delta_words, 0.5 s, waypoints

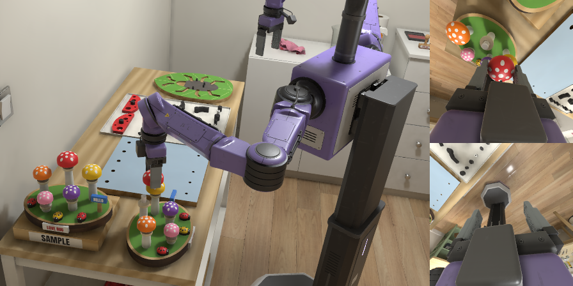R 242 624 1705, 0 100 0, 62 0 79, 94. L -105 805 1120, 0 100 0, -29 0 96, 57. Camera 983, 4 52 85, 100 -8 0

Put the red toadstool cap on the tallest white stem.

R right 0 L left 21 down 7 near 49 ccw 3 close 10
